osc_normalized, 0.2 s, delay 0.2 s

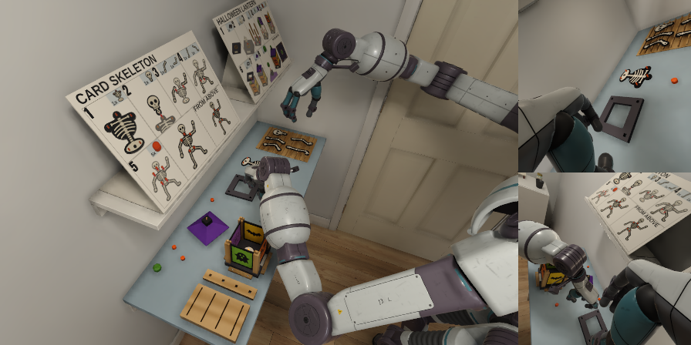R 727 88 423, -1 0 -100, 28 96 0, 45, tips 21 25 153, 30 90 155, 6 91 154. L 761 266 111, 3 8 -100, -99 13 -2, 25, tips 24 -28 132, 24 -92 139, 8 -54 92. Base. Camera 161 769 958, 55 -48 -69, -63 -77 3

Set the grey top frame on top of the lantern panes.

[0.000, 0.000, 0.000, 0.000, 0.000, 0.000, 0.25, 0.000, 0.000, 0.000, 0.000, 0.000, 0.000, 0.000, 0.000, 0.000, 0.099, -0.087, -0.086, -0.039, -0.001, 0.225, 0.70, 0.006, -0.047, -0.013, 0.005, 0.028, -0.012, 0.000, 0.000, -0.023, 0.000, 0.000, 0.000]
